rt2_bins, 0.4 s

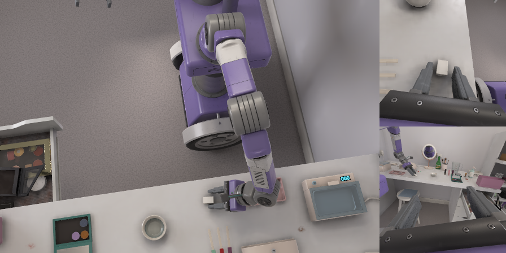R 427 -59 227, -2 100 -7, 95 4 32, 94. L 124 621 23, 66 -10 -74, -14 -99 0, 40. Camera 233 795 1372, -5 -31 -95, -99 15 0

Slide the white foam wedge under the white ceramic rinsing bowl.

0 128 128 128 128 128 128 0 130 127 125 128 128 128 214
